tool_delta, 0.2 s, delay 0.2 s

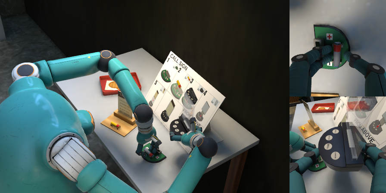R 170 978 1039, -24 49 83, 96 1 28, 71, tips 0 -44 145, 12 44 147, -12 45 147. L 35 1105 1050, 11 99 8, -76 14 -64, 23, tips 0 21 145, 12 -20 146, -12 -20 146. Base. Camera 1134, 1 61 79, 100 -2 0

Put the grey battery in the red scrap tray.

R500500500500500500485t500533493i500473496m500473496 L500500501500500500493t500497501i500504500m500505500 B500500500
